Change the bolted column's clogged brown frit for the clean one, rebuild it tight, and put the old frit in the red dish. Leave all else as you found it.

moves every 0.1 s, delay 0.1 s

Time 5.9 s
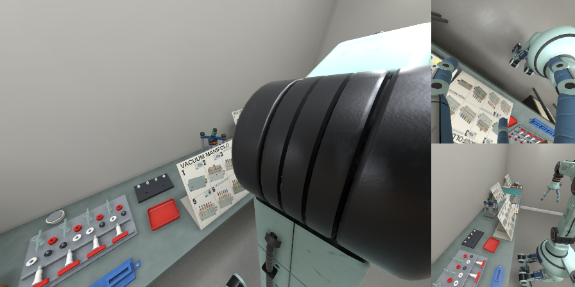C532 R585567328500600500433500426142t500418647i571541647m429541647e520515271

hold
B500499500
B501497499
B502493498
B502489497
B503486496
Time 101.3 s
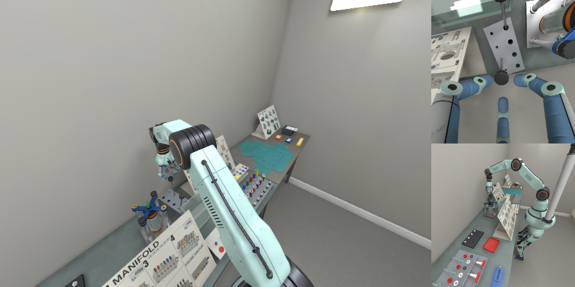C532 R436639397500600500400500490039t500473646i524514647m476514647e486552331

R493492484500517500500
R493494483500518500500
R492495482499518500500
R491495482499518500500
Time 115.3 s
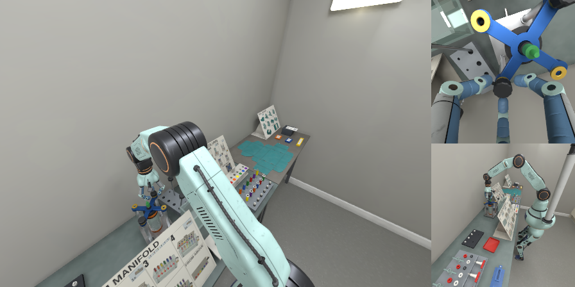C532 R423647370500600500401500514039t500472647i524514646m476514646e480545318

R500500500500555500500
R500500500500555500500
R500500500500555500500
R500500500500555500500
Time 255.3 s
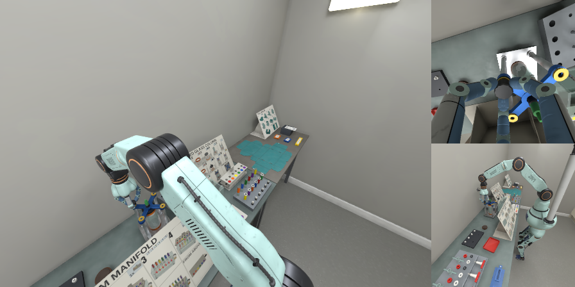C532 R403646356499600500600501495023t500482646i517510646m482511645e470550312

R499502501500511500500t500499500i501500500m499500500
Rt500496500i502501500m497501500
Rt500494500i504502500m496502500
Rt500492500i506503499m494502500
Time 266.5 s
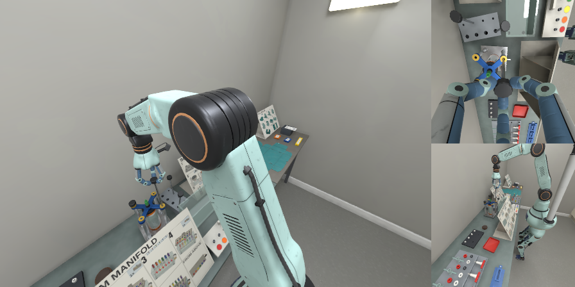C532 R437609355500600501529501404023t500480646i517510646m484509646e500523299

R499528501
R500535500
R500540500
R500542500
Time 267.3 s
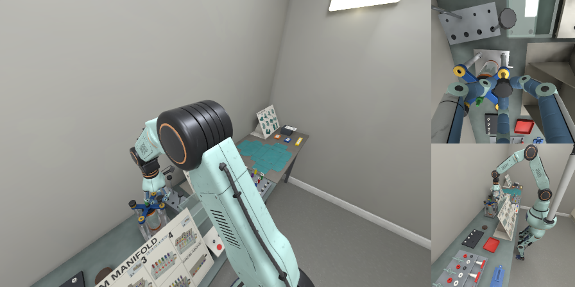C532 R437641355500600501529500404023t500480646i518510647m484510646e491531307

R500516500
R500510500499500500500
R500505500
R500501500
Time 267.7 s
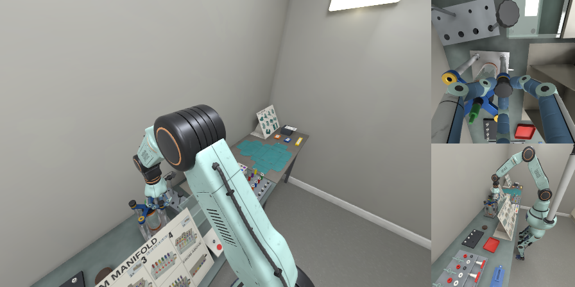C532 R437646355500600500529500404023t500481646i518510646m484510646e489532309

hold
hold
R500501500500522500500t500515493i480489489m520488488
R500501500500544500500t500514493i481490489m519489488
R500501500500551500500i482491490m518489489
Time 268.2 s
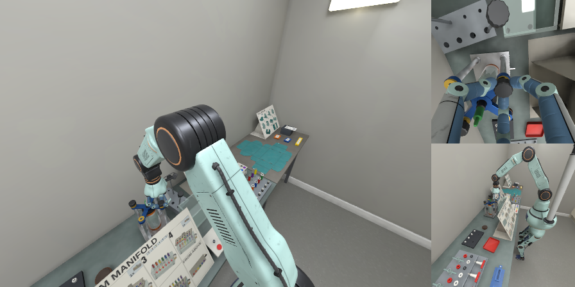C532 R437646355500600500507500400023t500480646i518510646m484510646e489532309

R500501500500552500500t500513494m517490490
R500501500500552500500i483491491
R500501500500552500500
R500501499500553500500i483492491
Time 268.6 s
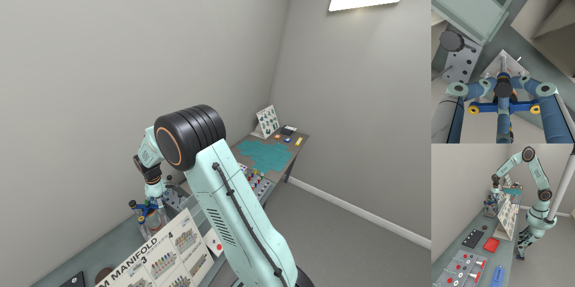C532 R437646356500600500436500423023t500480646i518510646m484510646e489532309

R500501499500553500500m516490491
R500501499499552500500t500512495
R500501499499552500500
R499501499500553500500
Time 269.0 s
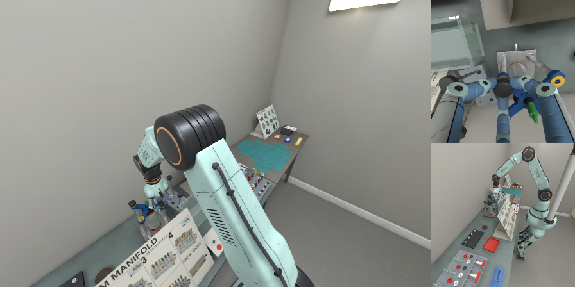C532 R437646355500600500400500491023t500480646i517510646m484510646e489532309

R499501499500553500500
R499500499500552500500
R499501499500552500500i484492492
R499501499500553500500
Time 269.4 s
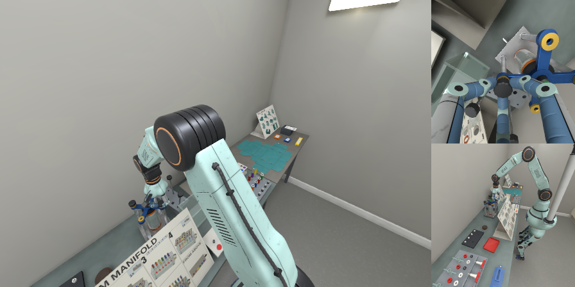C532 R437646355500600500423500564023t500480646i517510646m483509646e489533309

R499500499500553501500
R499501500500553501500
R499501500500552500500
R499500500500552500500
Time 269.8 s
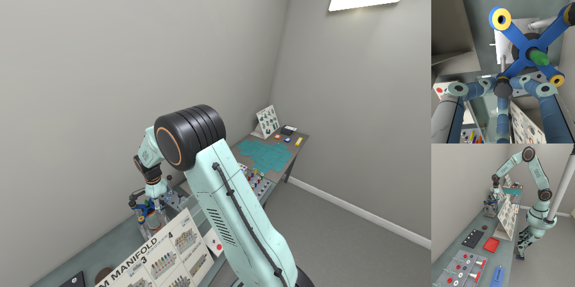C532 R437646356500600500491500600023t500480646i517510646m483509646e489532309

R499500500500552500500
R499501500500553500500
R499501500500553501500
R499500500500552501500
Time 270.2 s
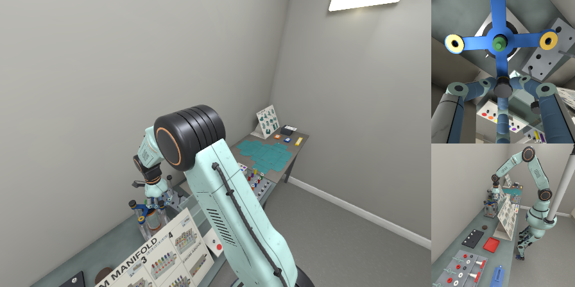C532 R437646355500600500564500577023t500480646i517510646m483510646e489533309

R499500500500551500500
R499501500500551499500
R499501500500552500500
R499500500500552500500
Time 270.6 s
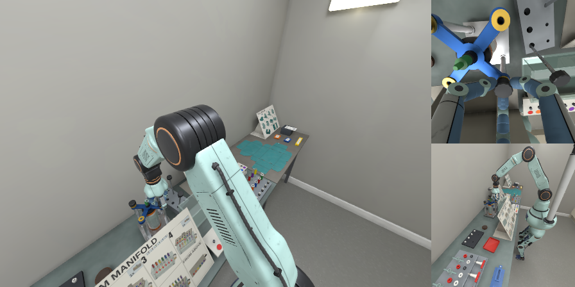C532 R437646355500600500600500509023t500480646i517510646m483510646e489533309

R499501500500548500500t500509496i488493494m513493493
R499501500500530500500t500503499i496498498m504497498
R500500500500510500500t500499500i501500500m499500500
Rt500497500i502502500m497501500
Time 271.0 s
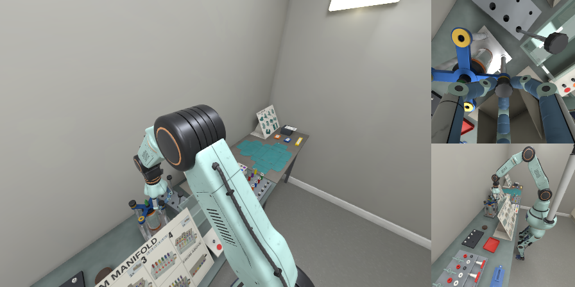C532 R437646355500600500589500455025t500480646i519511647m483511646e489533309

Rt500495500i503502500m495502500
R500501500t500493500i505503500m493503500
Rt500495500i504502500
Rm497501500
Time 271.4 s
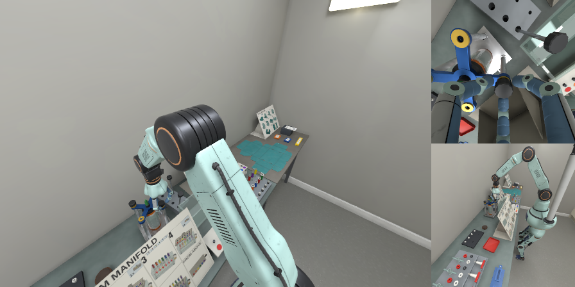C532 R437647355500600500589500455036t500474646i522513647m478513647e489533309

hold
hold
R500493500
R500485501
R500477502
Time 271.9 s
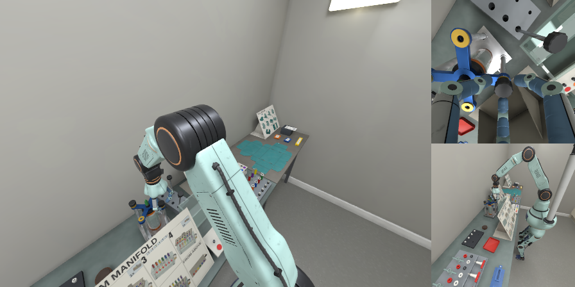C532 R437646355500600500589500455039t500473646i524514647m476514647e490532308

R500473503500498500500
R499477509500485500500
R498484516500470500500
R498493521500459499500
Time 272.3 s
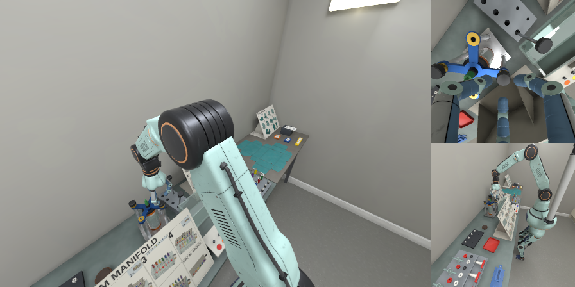C532 R437635357499600500593501464039t500473646i524514647m476514647e493529307

R499498523500452500500
R499500522500449500500
R498501523500448500500
R498501523500449500500
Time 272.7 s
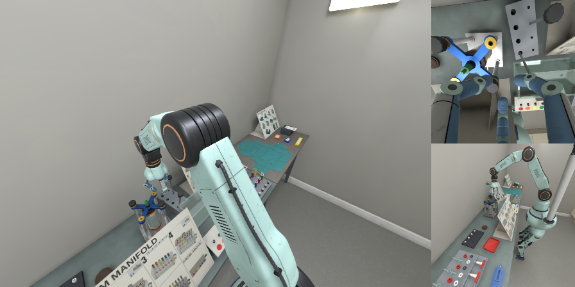C532 R436633367500600500595500532039t500473646i524514647m476514647e491533311

R498501523500449500500
R499500523501448500500
R499500522501449501500
R498501522500449501500
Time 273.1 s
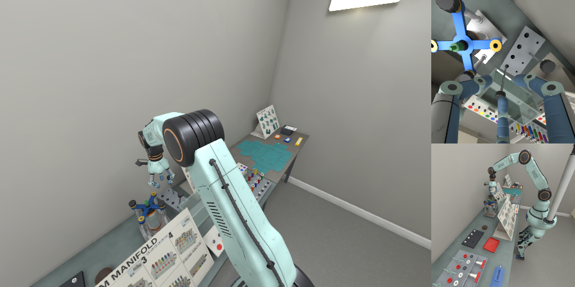C532 R436633377500600500545500589039t500473646i524514647m476514647e489538317

R498502523500448500500
R498502523500449500500
R498502523500449500500
R499502522501449500500
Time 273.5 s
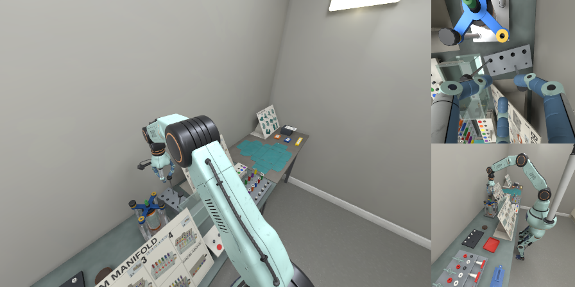C532 R435634387500600500470500595039t500473646i524514647m476514647e487544323

R499503522501449500500
R498503523500448500500
R498504522500448500500
R499508517500449500500
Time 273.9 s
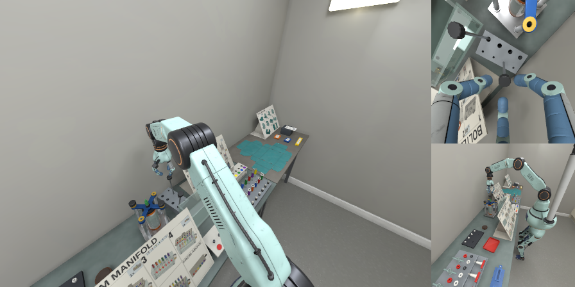C532 R434635397500600500411500547039t500473646i524514647m476514647e485552330

R499511512500452500500
R499508506500470500500
hold
hold
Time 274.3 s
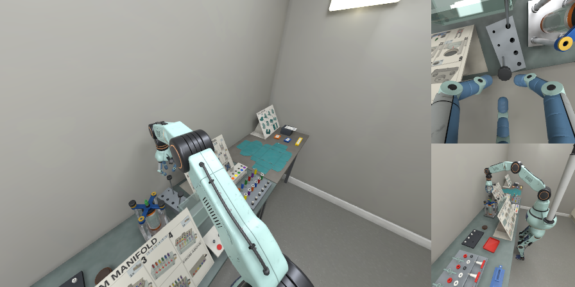C532 R434638402500600499401500484039t500473646i524514647m476514647e484558334

R501500499501500500500
hold
R500500500
R500501500
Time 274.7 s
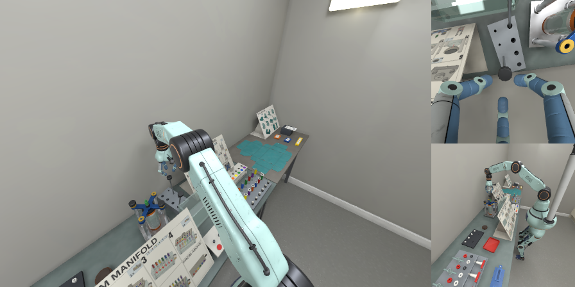C532 R434638402500600500401500483039t500473646i524514647m476514647e484557334

R500507498501500500500
R500514496
R499518496501500500500
R499520497501500500500
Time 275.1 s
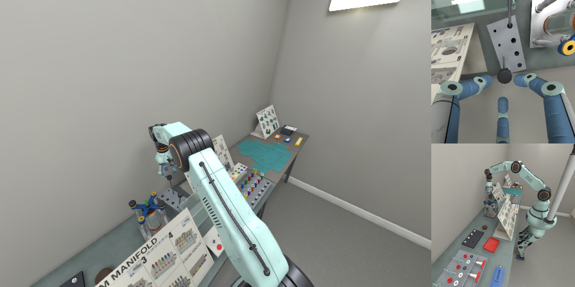C532 R434641401500600501401501483039t500473646i524514647m476514647e484557333

R500519499501500500500
R500516500
R500509500
R500503500
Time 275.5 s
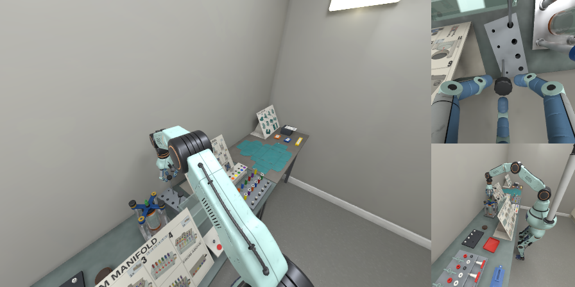C532 R434650401501600502401501483039t500473646i524514647m476514647e483559334

hold
Rt500504500i496498500m505498500
hold
Rt500504500i496498500m504498500
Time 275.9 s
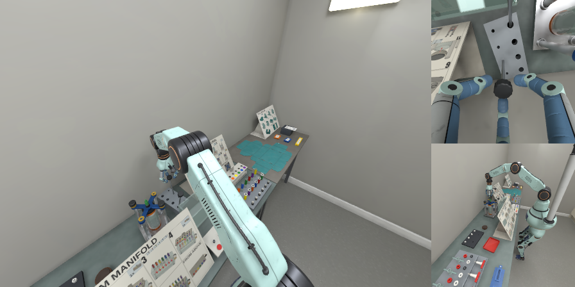C532 R434650401500600502401501483038t500473646i524514647m477513647e483559334

Rt500504500i496497500m504497500
Rt500504500i496497500m504497500
Rt500504500i496497500m504497500
Rt500501500i499499499m501499499
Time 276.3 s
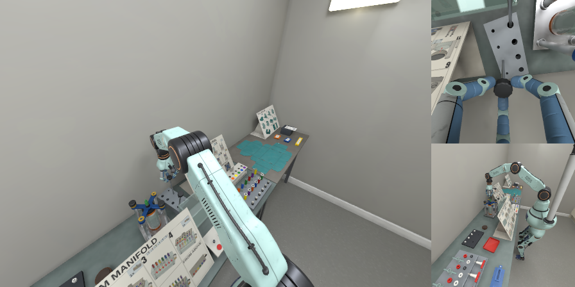C532 R434650401500600502401501483027t500478646i519511647m481511647e483559334

Rt500506497i491495495m509495495
Rt500513494i483491490m517490490
Rt500517492i478488487m522487487
Ri479488488m521488488
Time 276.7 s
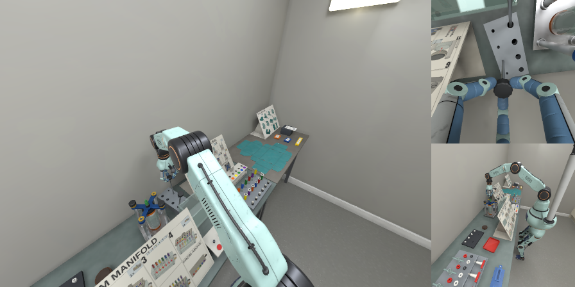C532 R434650401500600502401501483024t500480646i517510646m483510646e483559334

hold
Ri480488489
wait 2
R500493502499500500500
R500486503498500500500
R501483503
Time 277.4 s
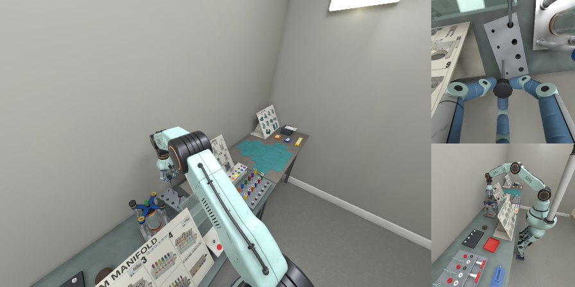C532 R434648401500600501401501483023t500480646i517510646m483509646e483559334

R501482502499500500500
R500480501
R500479500
R500476499
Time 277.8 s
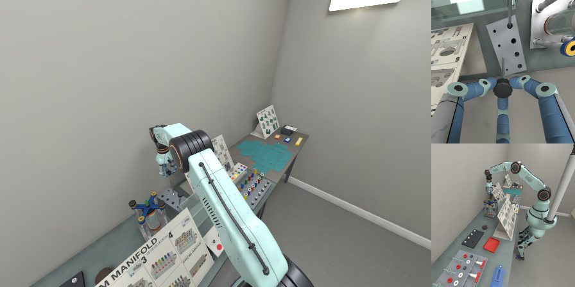C532 R434641402500600500401500483023t500480646i517509646m483509646e484558334

R500472498
R499469496500498500500
R498469493500495500500
R498472490500489500500
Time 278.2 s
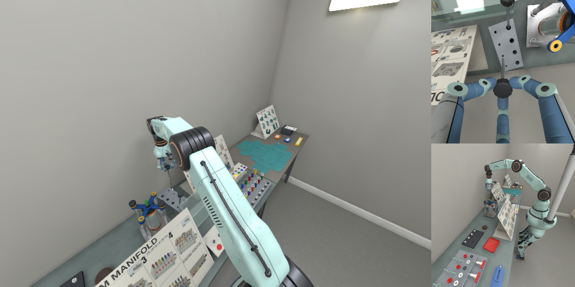C532 R434629401500600500402500482023t500480646i517509646m483509646e485554332

R497474489500485500500
R497476487499483500500
R497476486499483500500
R497478485500483500500
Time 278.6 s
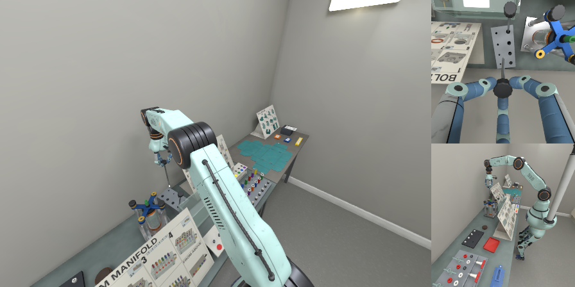C532 R433618396500600500407500462023t500480646i517509646m483509646e486549328

R496478484500483500500
R496477484500483500500
R497477485500483500500
R497477485500483500500
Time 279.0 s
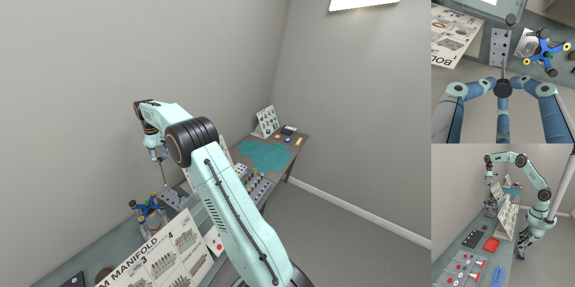C532 R431608389500600500420500440023t500480646i517509646m483509646e487543323

R497478484500483500500
R496478484500483500500
R496479483499483500500
R495482481499483500500
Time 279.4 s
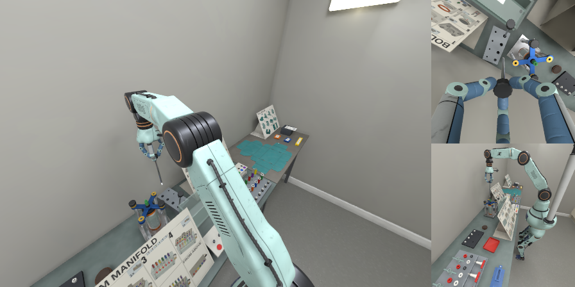C532 R430598382500600501439500421023t500480646i517509646m483509646e488539318

R495484478500483500500
R495487476500483500500
R495490475500483500500
R495495475500483500500
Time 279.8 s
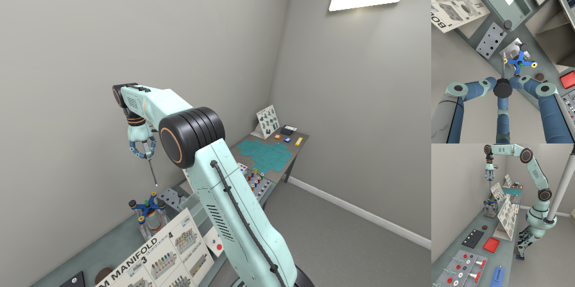C532 R428591373500600500461500408023t500480646i517509646m483509646e490534312

R494497473500483500500
R494499473499483500500
R494500473499483500500
R494500473500483500500
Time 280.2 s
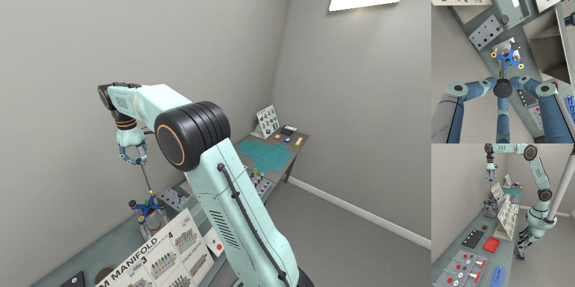C532 R425589361500600500487500401023t500480646i517509646m483509646e492530305

R495499473500483500500t500517492i481489489m519488489
R494499473500483500500
R494500474500483500500
R494502474499483500500
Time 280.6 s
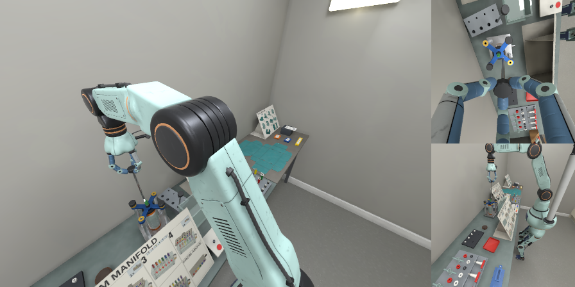C532 R423589349500600500513500401023t500480646i517509646m483509646e493526299

R495503475499483500500
R497509483500483500500
R498514492500485500500
R499511497500490500500
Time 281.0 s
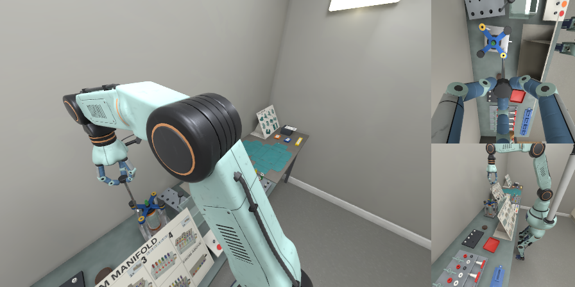C532 R420591340500600500538500408023t500480646i517509646m483509646e495524295

hold
hold
hold
R500506500
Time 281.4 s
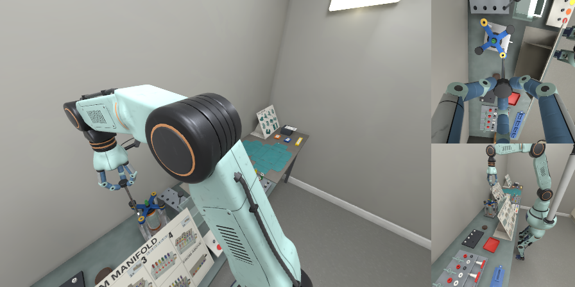C532 R420594339500600500546500411023t500480646i517509646m483509646e494524294

R500512501
R500514501
R500512501
R500510500501500500500
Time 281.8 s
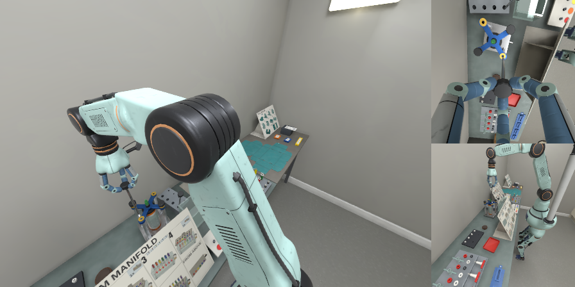C532 R420598339500600500546500411023t500480646i517509646m483509646e494524295

R500509500
R500508500
R500508500
R500505499
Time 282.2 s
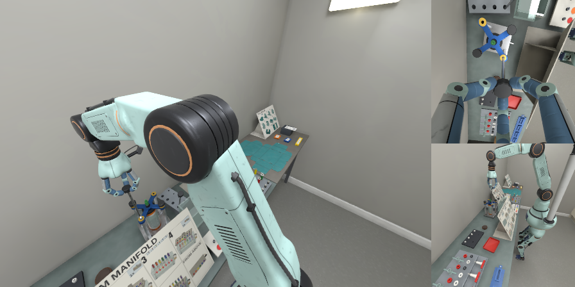C532 R420603339500600501546501411023t500480646i517509646m483509646e494525295

R501501498
R501499498
R501500498
R501503499
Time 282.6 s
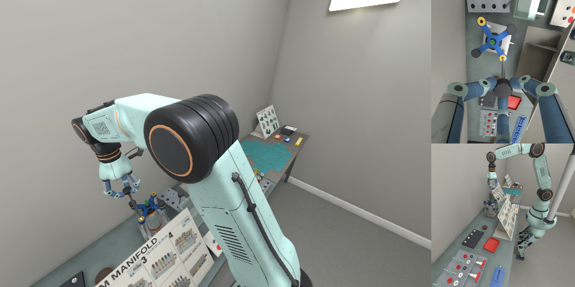C532 R420604338500600501546501411023t500480646i517509646m483509646e494525295

R500504500
R500503500
hold
hold
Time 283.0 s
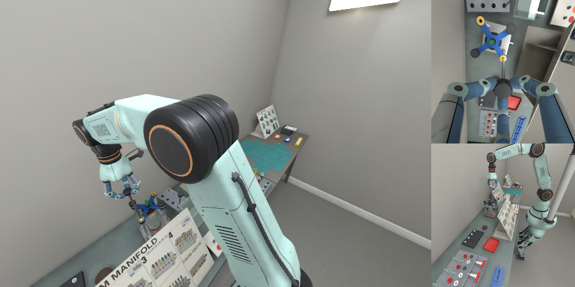C532 R420605338500600501546501411023t500480646i517509646m483509646e494525295

hold
R500505501
R499511501
R499516501
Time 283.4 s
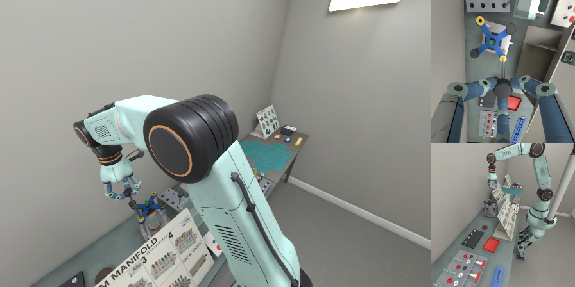C532 R420608338500600501546501411023t500480646i517509646m483509646e493525295

R499519501
R500527501
R500535501
R500540500
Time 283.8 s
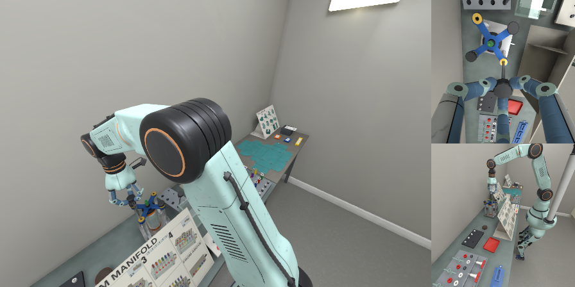C532 R420620339500600501546500411023t500480646i517509646m483509646e490527297

R500542500
R500541500
R500539500
R500532500t500517491i481488489m519489490
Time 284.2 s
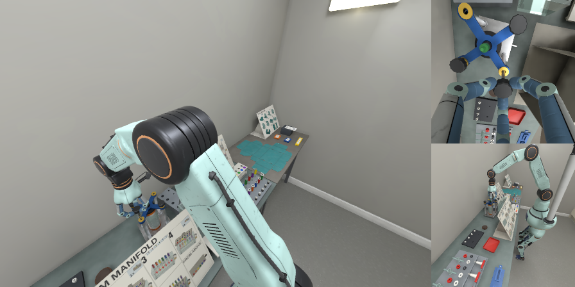C532 R420636339500600501546500411023t500480646i517509646m483509646e486530300

R500524500
R500516500
R500511500499500500500
R500505500
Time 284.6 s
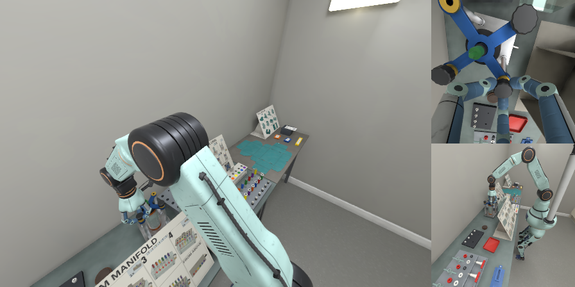C532 R420646339500600500546500411023t500481645i517510646m483510646e482534302

hold
hold
R499501501501522500500t500514493i482488490m518488490
R499501501501543500500i483489491m517489491
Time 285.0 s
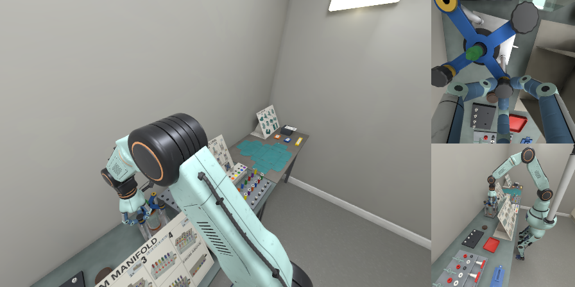C532 R420646339500600500542500409023t500481645i518510646m483511646e481535303

R499501501500550501500t500513494i483489491m516489492
R499501501500552501500i484490491m515489492
R499501501500552500500t500512494m514489492
R499501501500553499500i483491492
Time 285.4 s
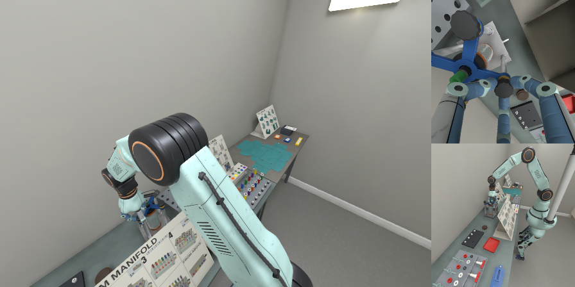C532 R420646339500600500460500408023t500481645i519509646m484511646e481534303

R499501501500553500500
R499501500500552500500i483492492m513489493
R499501500500552500500m512490493
R499501501500552500500
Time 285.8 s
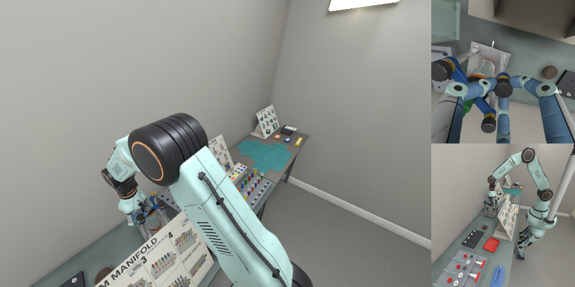C532 R420646339500600500411500455023t500480645i518509646m484510646e481535303

R499501501500552500500
R499501501500552500500
R499501501500552500500
R499501501500553500500
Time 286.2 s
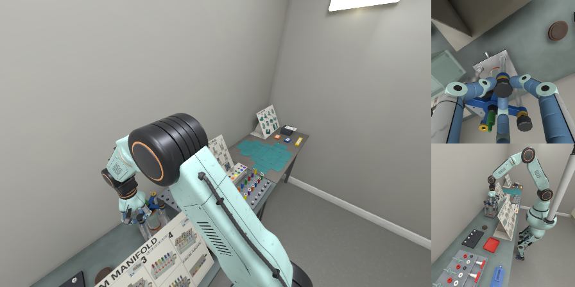C532 R420646339500600500405500530023t500480646i518509646m484509646e481535303

R499501500500552500500
R499501500500552500500
R499501501500552500500
R499501501500552500500
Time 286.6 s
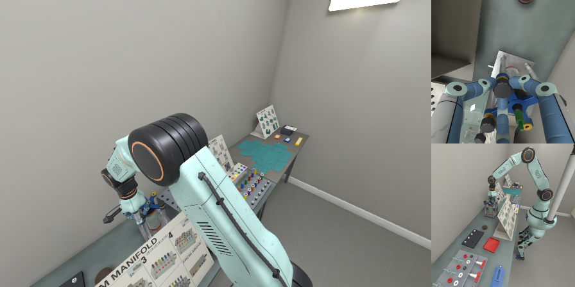C532 R420647339500600500454500589023t500480646i517509646m483509646e481535302

R499500501500552500500i485494493
R499500501500552500500
R499501501500553500500
R499501501500552500500
